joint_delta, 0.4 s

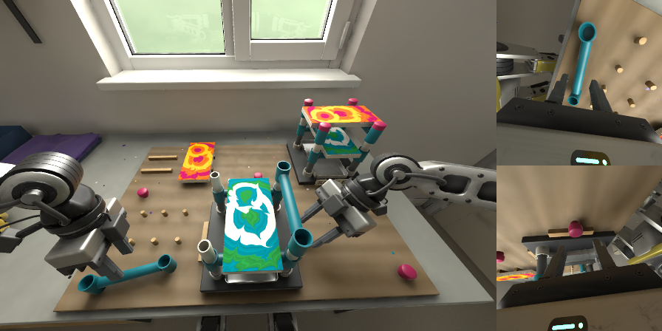R joints 68 73 -87 129 -77 58 -58, 285 -156 76, -15 55 -82, -97 -26 0, 50. L joints 102 77 -115 141 -87 82 -17, 231 251 90, -21 -5 -98, 96 18 -21, 41. Torso joints 367. Base. Head -2 45. Camera 121 -3 463, 71 -3 -71, -4 -100 0

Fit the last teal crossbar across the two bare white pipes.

R500500500500500500500500 L489507493499482492515500 B500500500
